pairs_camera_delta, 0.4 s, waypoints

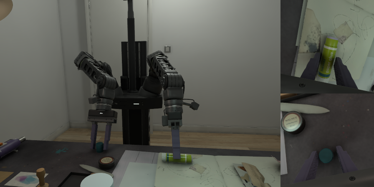R -163 211 794, -7 97 -24, -98 -2 20, 43. L 126 213 693, 2 97 -22, -15 -22 -97, 34. Camera 378, -2 -98 -19

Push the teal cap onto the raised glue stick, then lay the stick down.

R: position x=+2 y=+0 z=+0 rotation rx=+0.0 ry=+0.0 rz=+0.0 grip=-43 | L: position x=+0 y=+0 z=+0 rotation rx=+0.1 ry=+0.0 rz=+0.0 grip=-34
